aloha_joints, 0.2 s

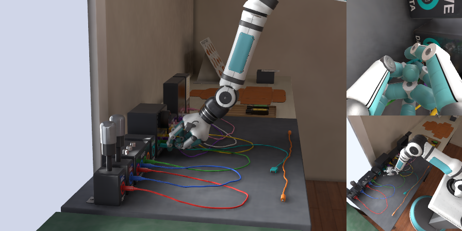R joints -4 66 96 7 -26 64, 729 32 27, 68 -1 -73, 27 -93 26, 18, tips 0 15 124, 15 -6 146, 9 14 146, 16 -10 103, 22 8 80. Torso joints 813. Base. Camera 407 1730 519, 18 -96 -21, -98 -19 0
[-0.067, 1.157, 1.678, 0.125, -0.447, 1.124, 0.11, 0.000, 0.015, 0.124, 0.015, -0.006, 0.146, 0.009, 0.014, 0.146, 0.016, -0.010, 0.103, 0.022, 0.008, 0.080, 0.813, 0.000, 0.000, 0.000]

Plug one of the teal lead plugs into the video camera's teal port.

[-0.066, 1.158, 1.677, 0.119, -0.451, 1.128, 0.19, 0.000, 0.028, 0.100, 0.020, -0.004, 0.147, 0.014, 0.016, 0.148, 0.012, -0.017, 0.094, 0.020, 0.007, 0.094, 0.813, 0.000, 0.000, 0.000]
